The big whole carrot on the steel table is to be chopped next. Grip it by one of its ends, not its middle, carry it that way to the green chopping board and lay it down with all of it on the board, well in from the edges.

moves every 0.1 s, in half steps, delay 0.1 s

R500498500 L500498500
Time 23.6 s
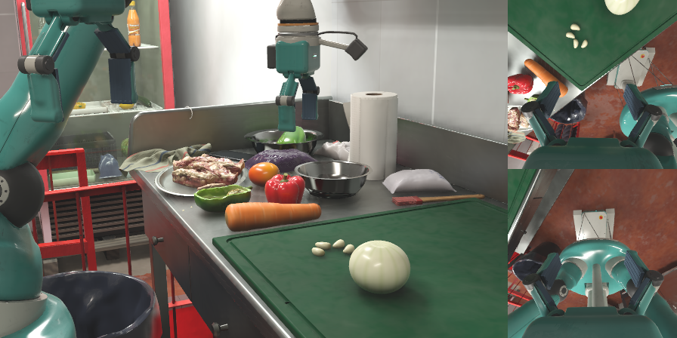C514 R462519391500600500460500408096e398478366 L517542497500600500460500408096e445486490

L493500507499496497500
L484506518500490493500
L469514535498484487500
L454522552499480486500
L443528566501478484500
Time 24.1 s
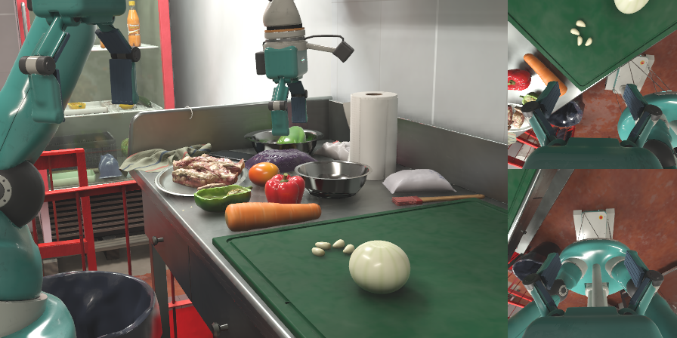C514 R463519391500600500460500408096e398478366 L511546504508600500471502404096e435483492

L439532573499478483500
L437534576499476483500
L437534576500474481500
L438536574500474481500
L438538574500474481500
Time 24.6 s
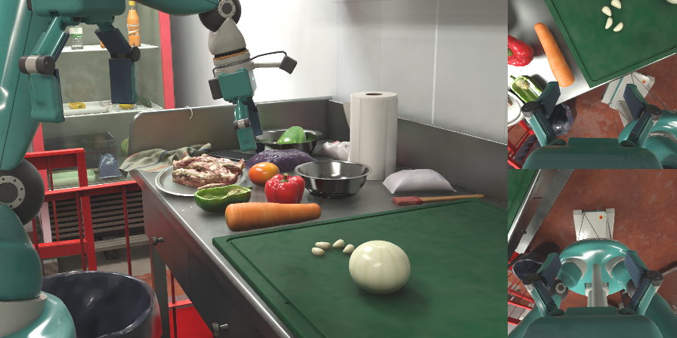C514 R462519391500600500460500408096e398478366 L495556524525597502494503400096e420478490

L442544575501474484500
L447552571501476484500
L461560560501478484500
L476566546501478484500
L489558529499480486500
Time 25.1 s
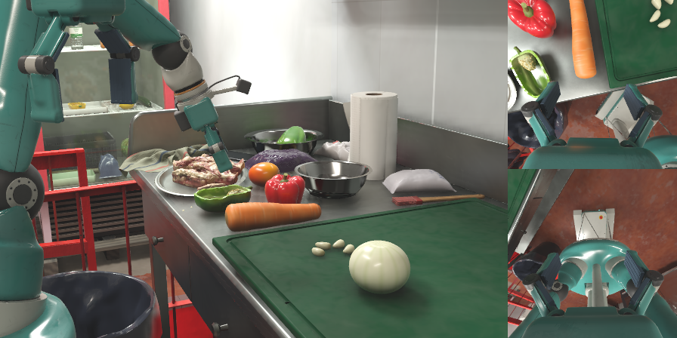C514 R462519391500600500460500408096e398478366 L483571542539592508517502401096e421479491

L502542513500482488500
L505522503500488493500
L501508498
hold
hold
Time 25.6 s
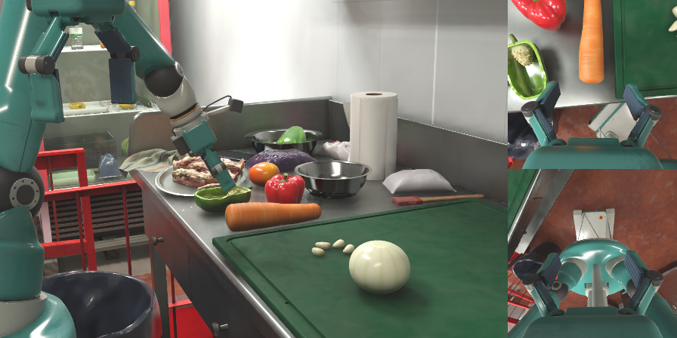C514 R462519391500600500460500408096e398478366 L483578543544589511525500403096e423480494

hold
hold
hold
L500496500
hold
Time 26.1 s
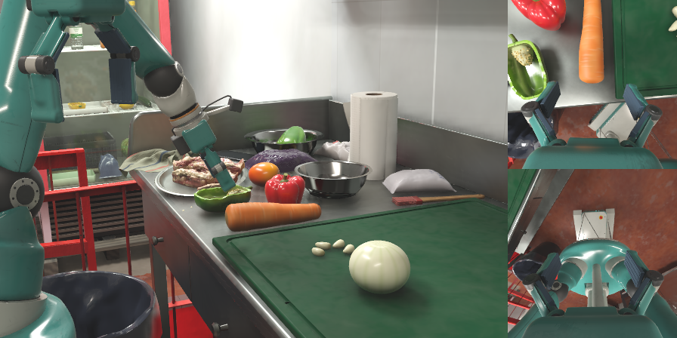C514 R462519391500600500460500408096e398478366 L483577543544589511525500403096e423480494

L500496500
hold
hold
L507512504
L515528507
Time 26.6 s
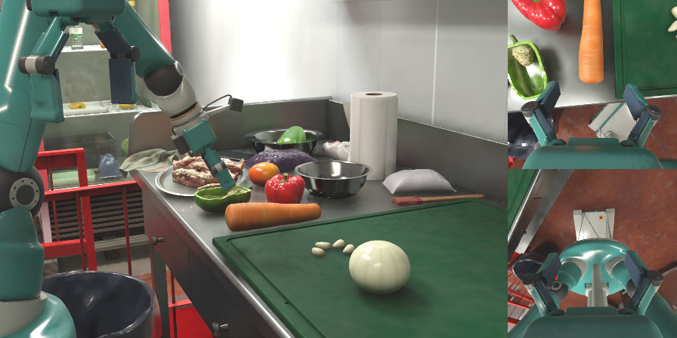C514 R462519391500600500460500408096e398478366 L484578543544589511525500403096e423480494

R499498502 L524548510
L530560512501498498500
L530560509
L524550507500500500460
L517534506500500500460
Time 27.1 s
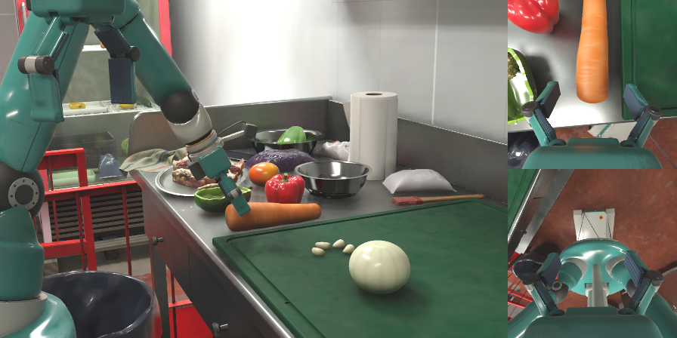C514 R462519391500600500460500408096e398478366 L491593546544589511526500403096e432487505

L512522503500500500460
L506510501
L502500501500500500460
L500498500500500500460
L500498500500500500472
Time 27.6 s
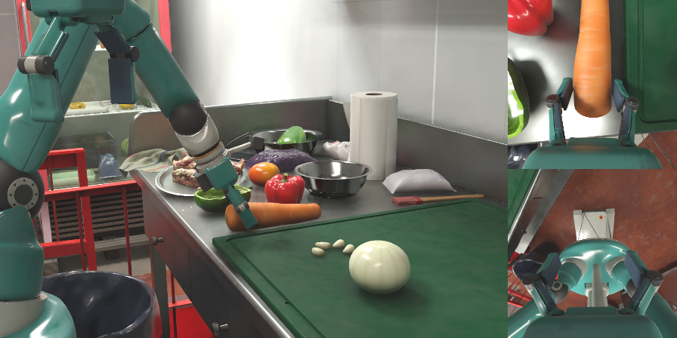C514 R462519391500600500460500408096e398478366 L493596546544589512526500403052e434489507

hold
hold
L500488500
L500476500
L502458501501500498500
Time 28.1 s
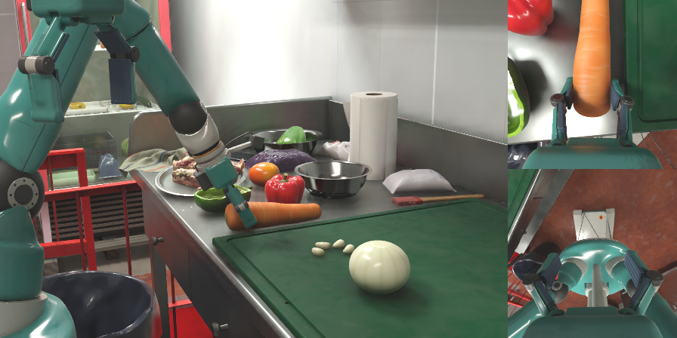C514 R463519392500600500460500408096e398478366 L493595546543590511526500403052e434489506

L500444500
L497432501
L499428502
L500442500
L500462500
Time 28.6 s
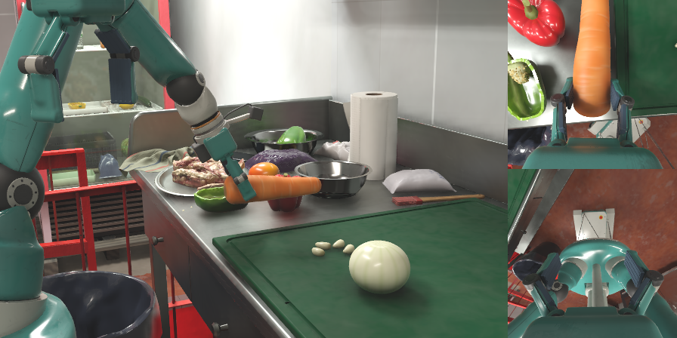C514 R462519391500600500460500408096e398478366 L492580546543589512526500403052e428483499

L500480500
hold
hold
L514494492
L532492487
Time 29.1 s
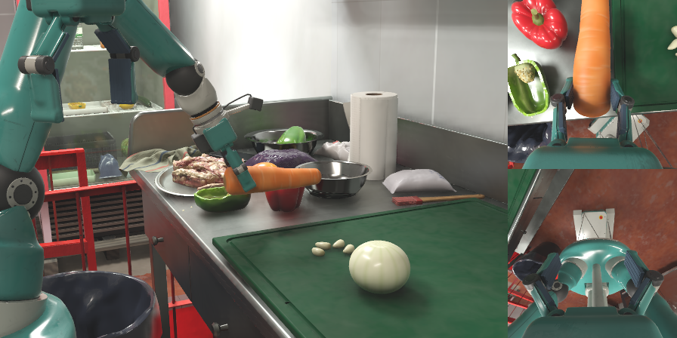C514 R462519391500600500460500408096e398478366 L494577546543589511526500403052e427483498

L554490477501500498500
L574490468
L588490460
L594490457
L597490456
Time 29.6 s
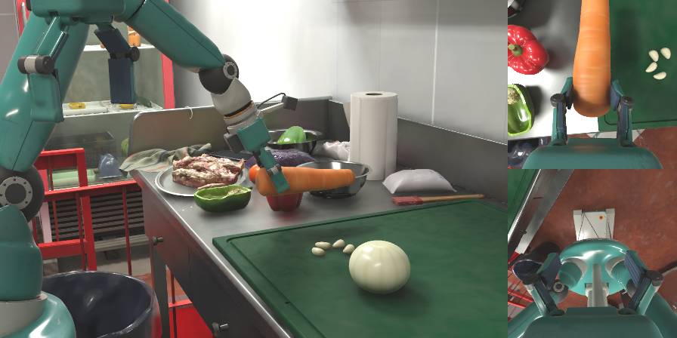C514 R462519391500600500460500408096e398478366 L514576537543590512526500403052e435486500

L596492458
L594494457
L594496457
L594498457
L593502459
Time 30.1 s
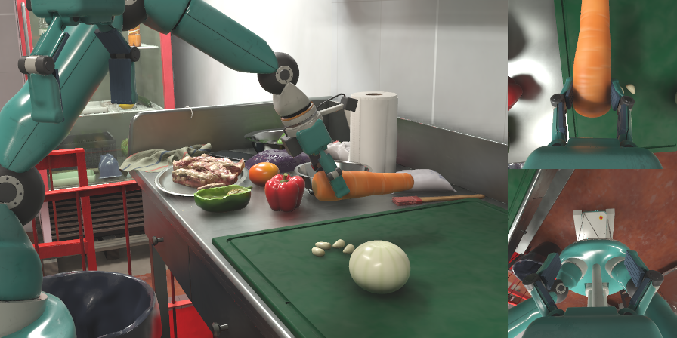C514 R462519391500600500460500408096e398478366 L540576525543590512526500403052e452494500

L584512462
L571524468
L552536476
L535544484
L516544493
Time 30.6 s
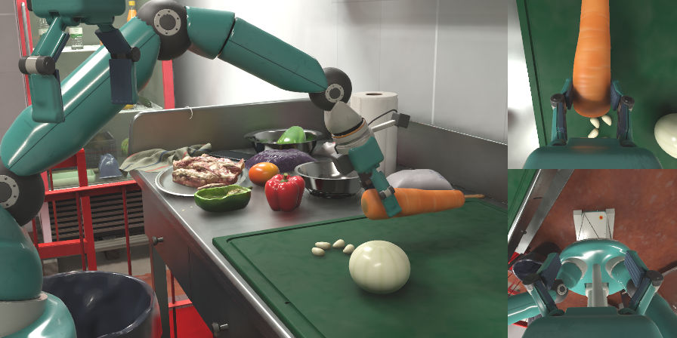C514 R463519391500600500460500408096e398478366 L557585517543589512526500403052e466505497

L506538499
L497528501
L497516501
L497506501
hold
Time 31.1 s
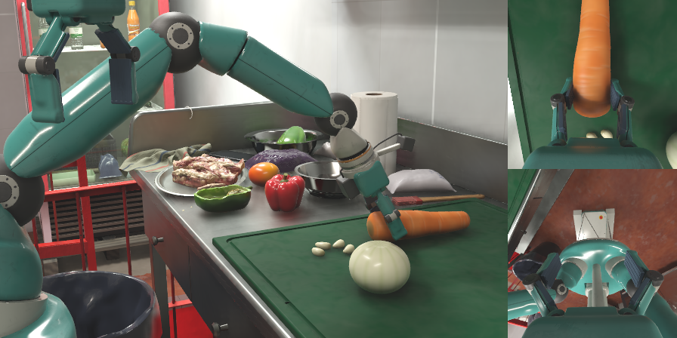C514 R462519391500600500460500408096e398478366 L558593516544589512526500403052e469509498

hold
L500500500500500500519
hold
hold
hold
